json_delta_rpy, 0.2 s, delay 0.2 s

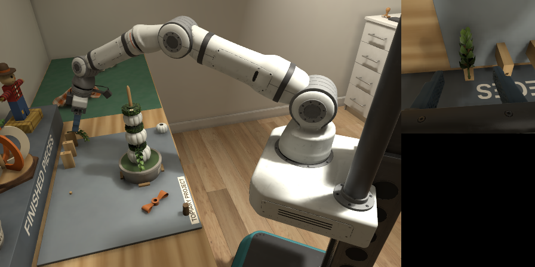R 850 97 107, 28 23 -93, -63 77 0, 67. Base. Camera 41 760 668, 35 -76 -55, -91 -41 -2

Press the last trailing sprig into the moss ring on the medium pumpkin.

{"arm": {"position": {"x": -0.2, "y": -0.2, "z": -16.8}, "grip": 0.26}}
